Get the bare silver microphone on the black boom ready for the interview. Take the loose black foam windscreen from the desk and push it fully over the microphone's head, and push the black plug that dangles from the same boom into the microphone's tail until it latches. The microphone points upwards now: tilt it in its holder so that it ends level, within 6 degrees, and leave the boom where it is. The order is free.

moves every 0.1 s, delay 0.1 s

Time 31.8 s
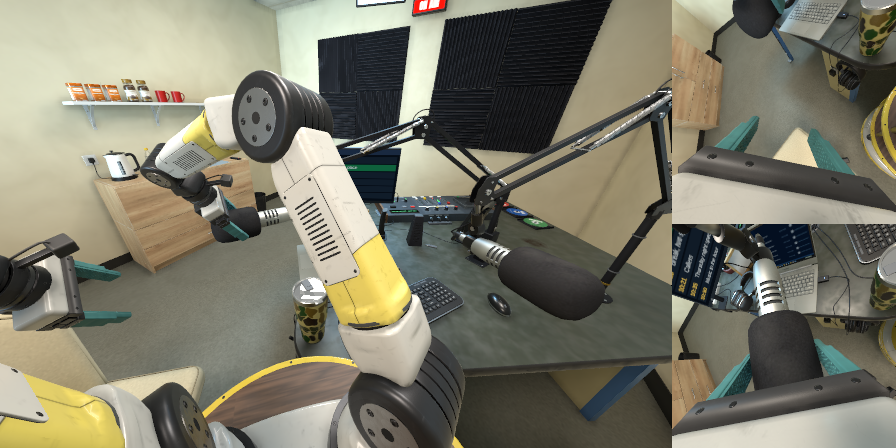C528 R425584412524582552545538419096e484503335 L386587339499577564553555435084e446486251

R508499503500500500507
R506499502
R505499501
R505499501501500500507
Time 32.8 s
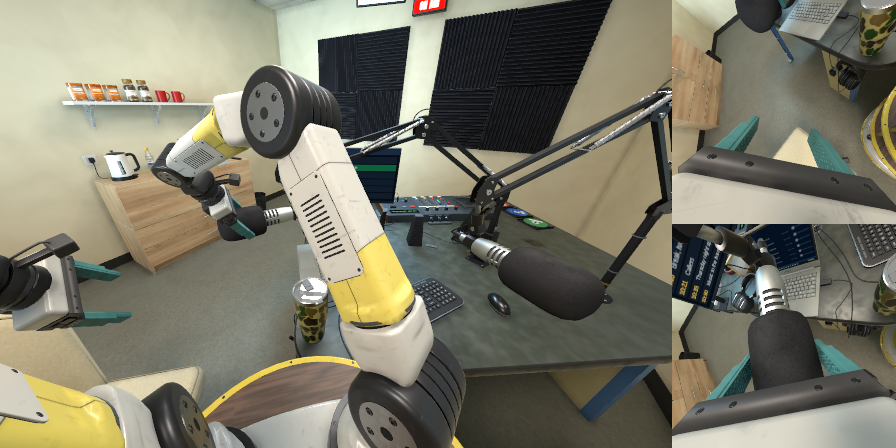C528 R428584414523582553546539420097e485503335 L386587339499577564553555435084e446486251

R502499499
R502499499500500500513
hold
hold
hold
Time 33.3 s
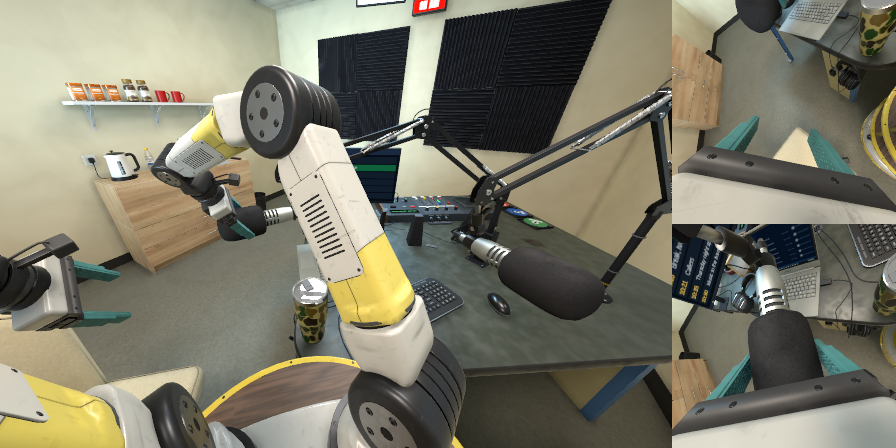C528 R428584414523582553546539420097e485503335 L386587339499577564553555435084e446486251

hold
hold
hold
R501497498
R501493495
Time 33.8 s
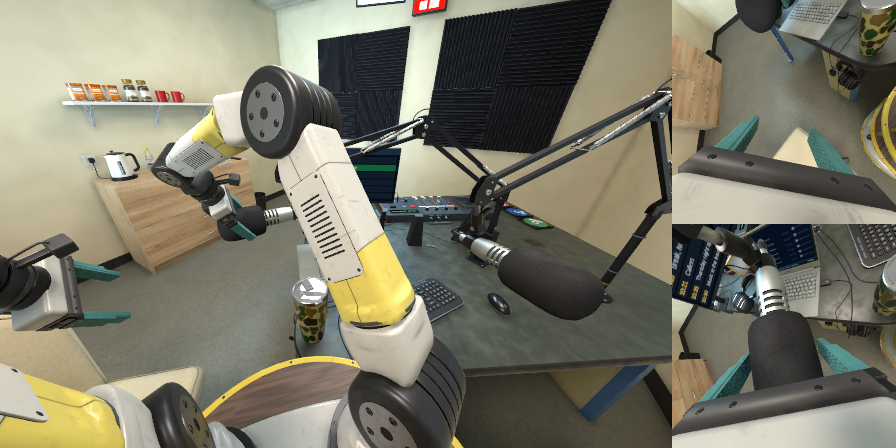C528 R428583414523582553546538420110e485503335 L386587339499577564553555435084e446486251

R499486491
R496480487
R494474483
R493470480
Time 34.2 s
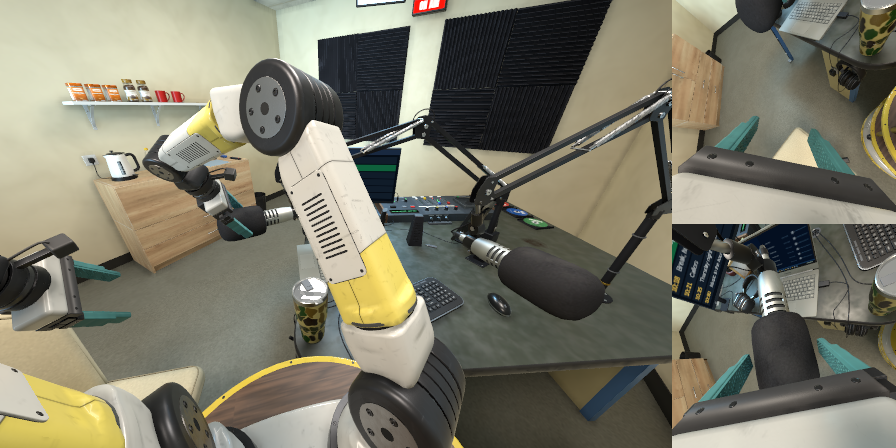C528 R426577409523582553546539420110e486500332 L386587339499577564553555435084e446486251

R492466478
R492464477500501500500
R493467479
R494474483
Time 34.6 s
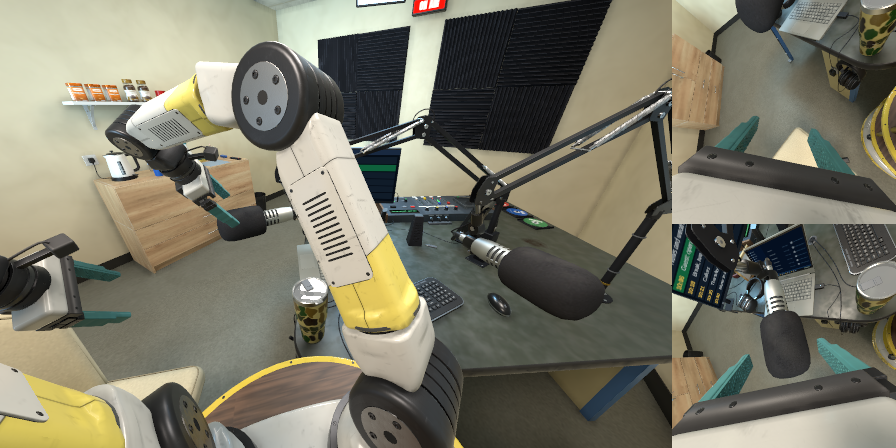C528 R422562400523582553545539420110e486498327 L386587339499577564553555435084e446486251

R496483488
R499490493
R500495496
R501498498
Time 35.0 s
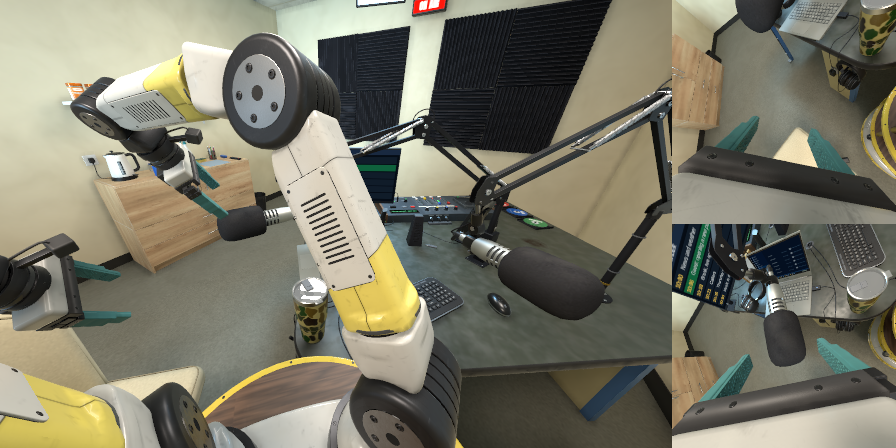C528 R420555396524582553545539420110e485498325 L386587339499577564553555435084e446486251

hold
hold
hold
hold
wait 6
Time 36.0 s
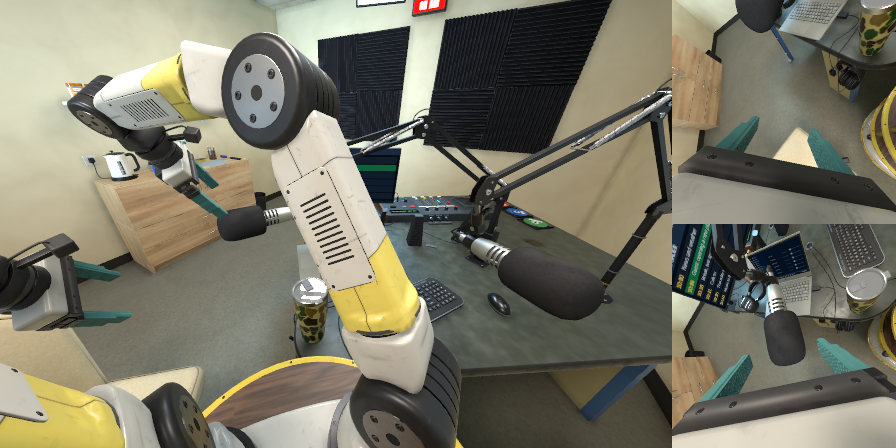C528 R420555396524582553545539420110e485498325 L386587339499577564553555435084e446486251

hold
hold
hold
hold
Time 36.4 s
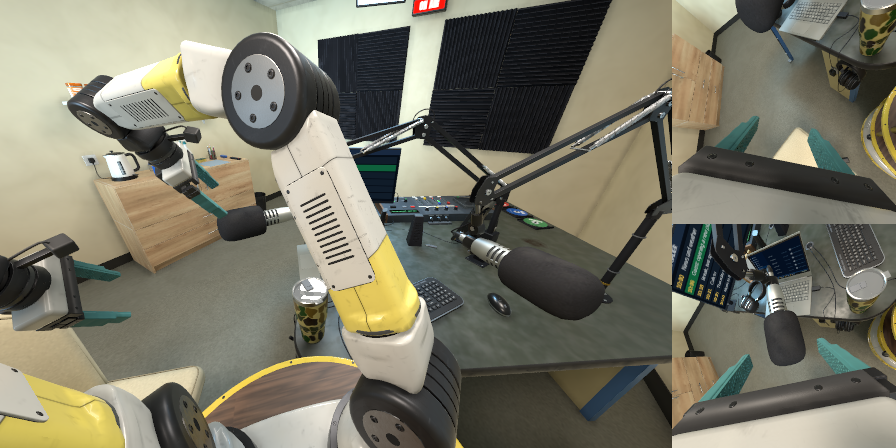C528 R420555396524582553545539420110e485498325 L386587339499577564553555435084e446486251

done
